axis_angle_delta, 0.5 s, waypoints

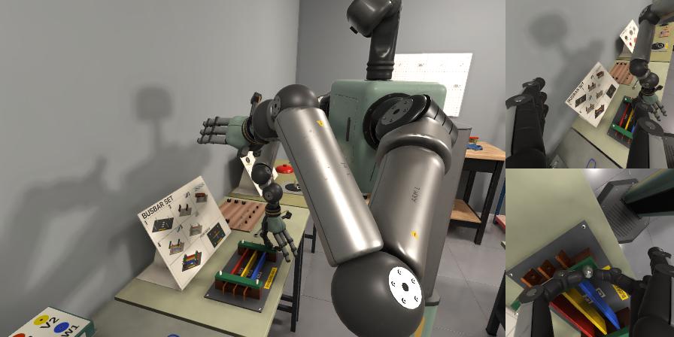R 287 -207 900, -5 4 -100, -68 73 6, 10, tips 0 -16 129, 23 89 139, 0 12 131, -23 89 139. L 434 48 1381, 37 -85 -37, -89 -21 -42, 126, tips 0 76 145, 23 -74 147, 0 -74 147, -23 -74 147. Base. Camera 395 782 1548, -2 -95 -31, -100 2 1

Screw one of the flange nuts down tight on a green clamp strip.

right position: -0.2 -0.1 -0.1; rotation: -0.01 0.00 -1.00 61.3; gripper: 0.0; thumb: 0.0 0.4 -0.3; index: 0.0 0.2 -0.1; middle: 0.0 -0.5 -0.3; ring: 0.0 0.1 -0.1
left position: 0.0 -0.1 0.0
base: 0.0 0.0 0.0
